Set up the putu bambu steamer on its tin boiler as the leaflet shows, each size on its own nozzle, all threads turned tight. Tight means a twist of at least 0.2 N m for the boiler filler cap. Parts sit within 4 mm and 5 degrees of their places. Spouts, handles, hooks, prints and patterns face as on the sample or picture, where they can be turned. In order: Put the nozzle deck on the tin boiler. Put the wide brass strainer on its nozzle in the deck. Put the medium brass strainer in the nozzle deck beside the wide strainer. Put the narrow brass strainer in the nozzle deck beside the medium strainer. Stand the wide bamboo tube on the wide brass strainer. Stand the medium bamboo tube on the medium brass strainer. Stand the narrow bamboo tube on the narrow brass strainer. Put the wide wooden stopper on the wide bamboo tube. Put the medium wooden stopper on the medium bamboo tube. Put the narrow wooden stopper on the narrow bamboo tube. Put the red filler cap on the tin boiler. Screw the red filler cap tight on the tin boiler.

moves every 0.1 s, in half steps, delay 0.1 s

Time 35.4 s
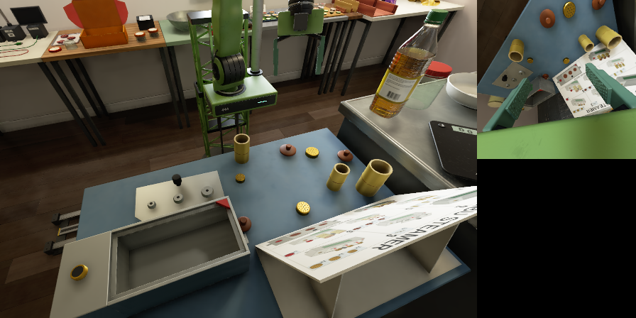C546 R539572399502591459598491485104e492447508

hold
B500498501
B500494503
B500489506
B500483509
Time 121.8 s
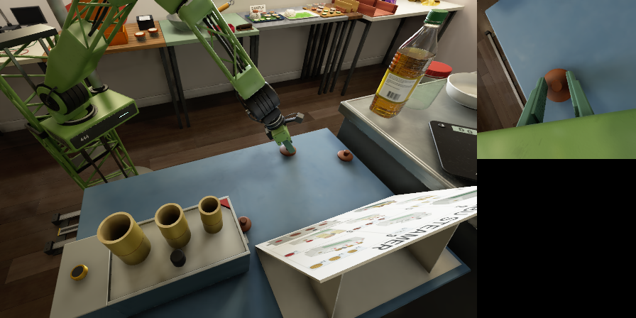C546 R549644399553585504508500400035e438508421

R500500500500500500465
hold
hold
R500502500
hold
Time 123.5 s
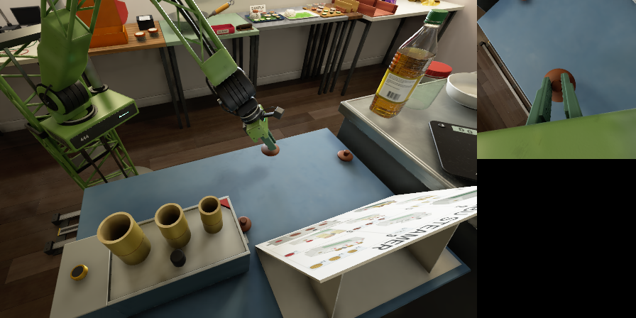C546 R527628382553585495491500400018e421492416

R421460436500524502500
R418462434500526502500
R420462434498526500500
R424462432498524500500
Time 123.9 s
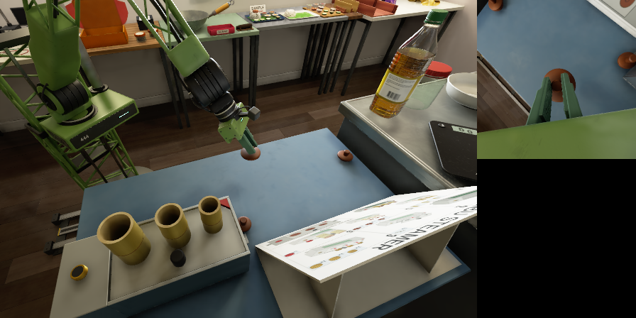C546 R509619368551585485472500404018e407483413

R428464433500524502500
R433464437500524500500
R437468438500524500500
R437466436500524500500
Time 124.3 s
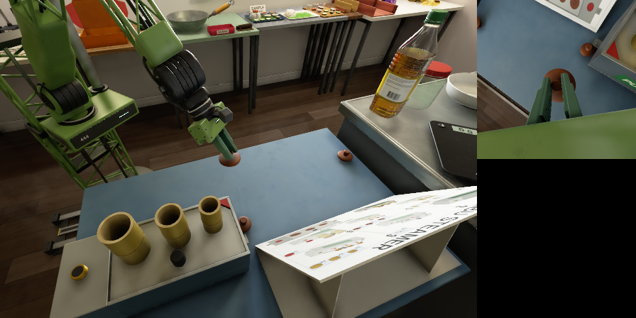C546 R494611354548585476456500410018e395476411

R434464431500524502500
R434460427500526502500
R433458423500528500500
R433458419498526500500
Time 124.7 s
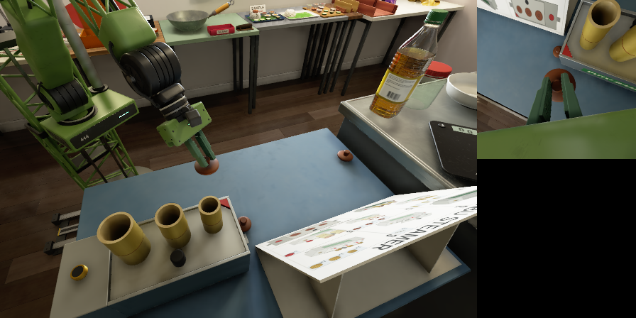C546 R480602338542585468439500420018e385471409

R433456419498526500500
R437458416500526500500
R439460416500524500500
R439458416498524500500
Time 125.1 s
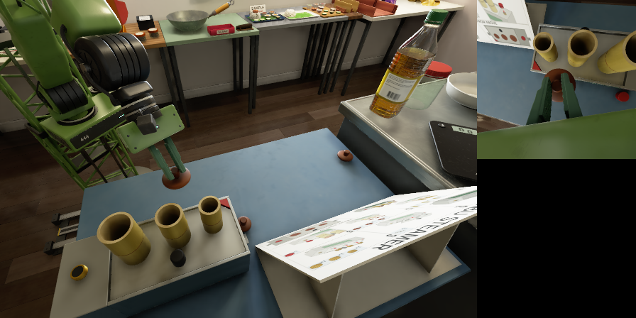C546 R465593320535585461425500434018e376468406

R439458418498522502500
R439462418500520502500
R441466418500520500500
R448476429500516500500
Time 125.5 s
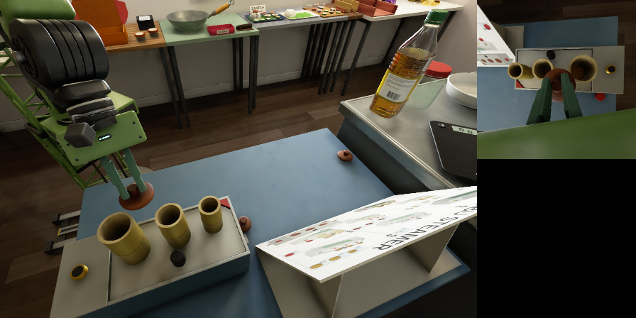C546 R451584302528585455415500447018e369467402

R460492446498512500500
R478516468498508500500
R493534489500506500500
R500526500
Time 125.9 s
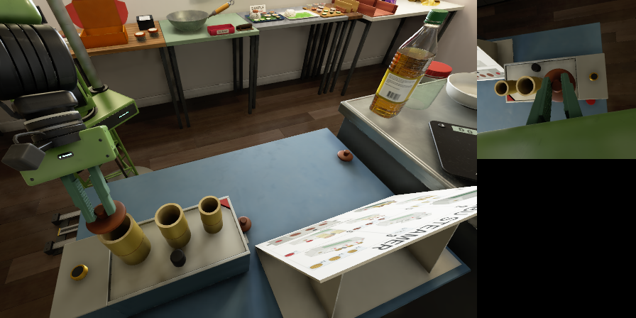C546 R444585292524585453411500454018e366468397

R500508502
hold
hold
hold
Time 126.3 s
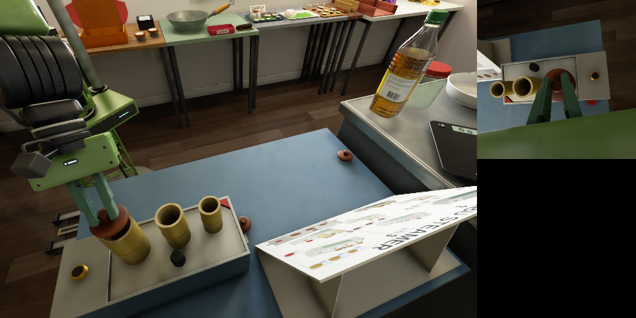C546 R444587292524585453411500455018e367469395

hold
R500508500
R500516500498500500500
R502518498
R500518500
